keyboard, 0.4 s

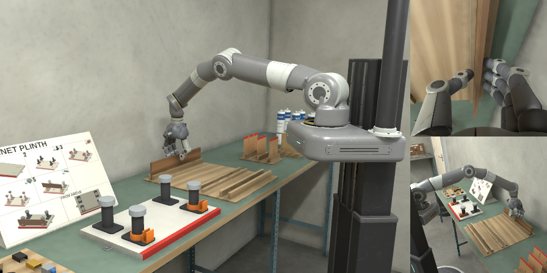R -129 465 1781, -1 99 17, -83 -10 55, 20, tips 0 -23 175, 30 17 178, 0 20 178, -30 20 178. Base. Camera 535, 0 20 98, 100 -1 0

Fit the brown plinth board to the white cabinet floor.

> x11 thumb 0 5 1 index 0 -1 0 middle 0 -5 1 ring 0 -5 1
